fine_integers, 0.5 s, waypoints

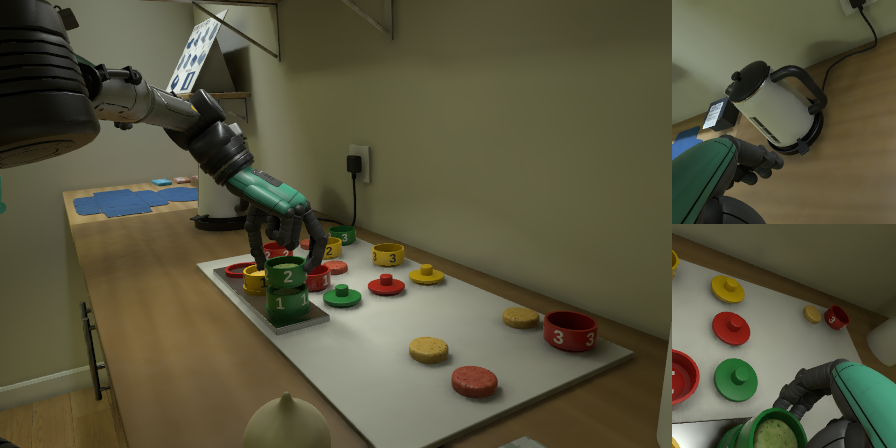R 384 -447 89, 0 1 -100, 42 -91 -1, 49, tips 15 15 124, 24 79 125, 7 80 125, -10 43 56, -22 41 51. L 453 21 272, 0 0 -100, -100 0 0, 96, tips 15 12 123, 21 -106 124, 4 -106 125, -13 -107 122, -28 -104 102. Base. Camera -148 -856 305, 83 51 -24, 51 -86 -4
38355,-44735,8893,-30625,-6721,6,4930,1521,1494,12444,2445,7880,12524,674,7968,12511,-1009,4314,5590,-2182,4143,5066,45259,2071,27202,22214,-22206,-10,9600,1509,1199,12309,2107,-10569,12422,400,-10623,12529,-1252,-10687,12156,-2814,-10440,10220,0,0,0

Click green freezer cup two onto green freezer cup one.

38329,-44691,5867,-30676,-6764,225,3448,1947,6002,10911,2174,5543,12019,576,5607,11799,-1040,4254,5616,-2143,4144,5064,45274,1984,27186,22215,-22208,-7,9600,1509,1199,12309,2107,-10569,12422,400,-10623,12529,-1252,-10687,12155,-2814,-10440,10220,-9,-62,-4
